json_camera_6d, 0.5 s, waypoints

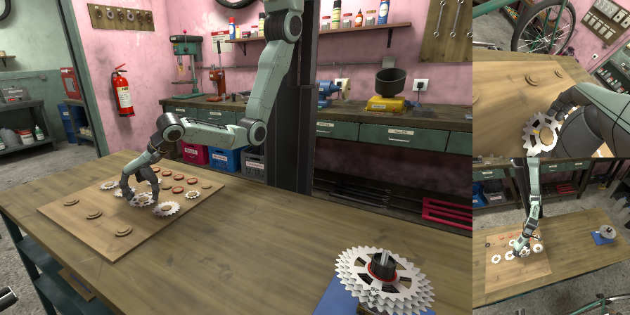R -314 126 857, 4 93 38, -99 -3 17, 71, tips 19 13 149, 30 101 150, 8 104 150, -14 50 70. Base. Camera 450, -5 -93 -37
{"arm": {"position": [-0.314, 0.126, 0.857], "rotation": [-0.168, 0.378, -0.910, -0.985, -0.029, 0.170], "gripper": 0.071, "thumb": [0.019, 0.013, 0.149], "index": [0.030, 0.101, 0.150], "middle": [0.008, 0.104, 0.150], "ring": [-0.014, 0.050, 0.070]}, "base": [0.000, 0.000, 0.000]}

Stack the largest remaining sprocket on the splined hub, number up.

{"arm": {"position": [-0.306, 0.101, 0.837], "rotation": [-0.158, 0.380, -0.911, -0.987, -0.027, 0.160], "gripper": 0.056, "thumb": [0.020, 0.019, 0.149], "index": [0.030, 0.100, 0.150], "middle": [0.008, 0.099, 0.149], "ring": [-0.014, 0.051, 0.068]}, "base": [0.000, 0.000, 0.000]}
